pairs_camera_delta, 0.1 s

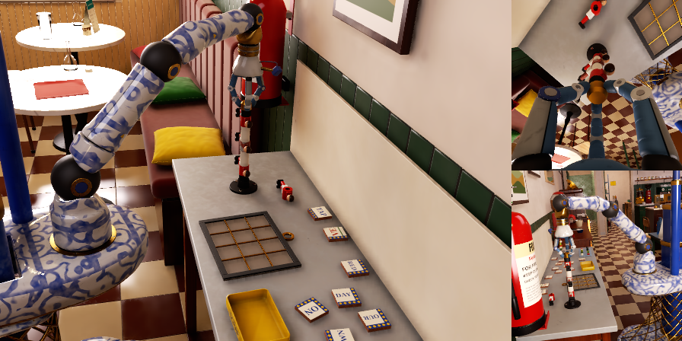R -27 -196 1576, -4 88 47, -81 24 -53, 24, tips 0 -20 145, 18 10 146, -17 10 146. Base. Camera 841, 4 -88 -46

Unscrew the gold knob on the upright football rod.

position x=+0 y=+0 z=-2 rotation rx=+0.1 ry=+0.1 rz=+0.1 grip=-15 thumb thumb_x=+0 thumb_y=+16 thumb_z=-8 index index_x=-22 index_y=-14 index_z=-13 middle middle_x=+22 middle_y=-9 middle_z=-12 | base forward=+0 left=+0 turn_left=+0.0
